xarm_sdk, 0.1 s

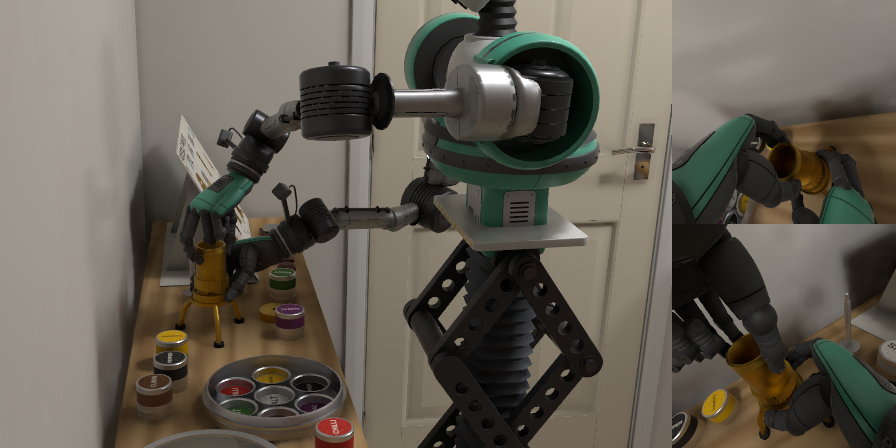R 477 0 73, 53 63 -57, 75 -66 -5, 59, tips 15 10 124, 23 81 125, 6 86 125, -10 43 56, -22 41 51. L 479 5 146, 0 0 -100, -85 -53 0, 42, tips 16 -18 124, 24 -76 125, 6 -75 125, -10 -40 60, -21 -40 54. Base. Camera 461 1424 633, -13 -95 -30, -99 13 2
right.set_servo_cartesian([476.9, -0.1, 73.3, -175.5, -55.1, 44.7])
right.set_gripper_position(520)
right.move_thumb(15.0, 10.0, 124.3)
right.move_index(23.2, 81.4, 125.3)
right.move_middle(6.2, 86.1, 125.2)
right.move_ring(-10.0, 43.2, 55.6)
right.move_little(-21.8, 41.4, 50.9)
left.set_servo_cartesian([479.1, 5.2, 146.2, 180.0, 0.1, -58.0])
left.set_gripper_position(375)
left.move_thumb(15.6, -18.0, 124.3)
left.move_index(23.8, -75.8, 125.3)
left.move_middle(5.6, -74.8, 125.4)
left.move_ring(-9.8, -40.2, 60.3)
left.move_little(-20.8, -39.8, 54.3)
base.move(0.0, 0.0, 0.0)

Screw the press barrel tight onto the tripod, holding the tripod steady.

right.set_servo_cartesian([476.5, 0.2, 73.0, -175.8, -55.1, 45.0])
right.set_gripper_position(389)
right.move_thumb(15.7, 47.6, 115.4)
right.move_index(21.5, 63.1, 122.4)
right.move_middle(6.1, 67.8, 121.3)
right.move_ring(-10.2, 43.5, 55.3)
right.move_little(-21.4, 41.4, 51.0)
left.set_servo_cartesian([478.5, 6.4, 145.8, 180.0, 0.1, -86.0])
left.set_gripper_position(246)
left.move_thumb(15.6, -41.0, 119.3)
left.move_index(22.5, -63.5, 123.2)
left.move_middle(5.5, -62.6, 122.1)
left.move_ring(-9.8, -41.2, 57.3)
left.move_little(-20.6, -39.8, 52.7)
base.move(-0.1, 0.0, 0.0)
